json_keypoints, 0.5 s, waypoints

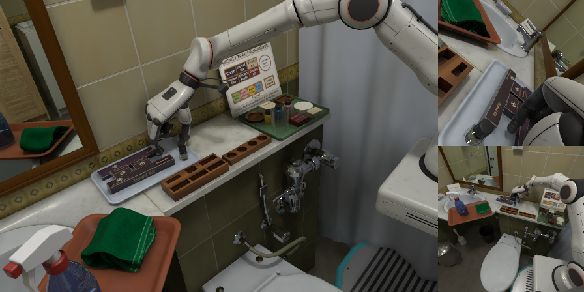R 709 415 30, 14 9 -99, 21 97 11, 30, tips 21 31 176, 21 102 178, 9 62 106, -14 57 94, -30 55 84. Base. Camera -34 878 577, 63 -55 -55, -71 -69 -12
{"arm": {"points": [693.1, 404.3, 148.1, 704.3, 390.4, 26.8, 714.6, 439.1, 32.5], "thumb": [21.1, 30.6, 176.5], "index": [21.4, 101.9, 178.1], "middle": [9.3, 62.1, 105.6], "ring": [-13.7, 56.5, 93.9], "little": [-30.5, 55.2, 84.3]}, "base": [0.0, 0.0, 0.000]}

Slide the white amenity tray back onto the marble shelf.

{"arm": {"points": [684.5, 340.5, 147.8, 694.7, 325.3, 26.4, 705.3, 375.5, 32.0], "thumb": [21.2, 28.7, 176.6], "index": [21.3, 102.0, 178.0], "middle": [9.1, 62.2, 104.8], "ring": [-13.7, 56.6, 93.9], "little": [-30.3, 55.2, 84.4]}, "base": [-0.2, 0.0, 0.000]}
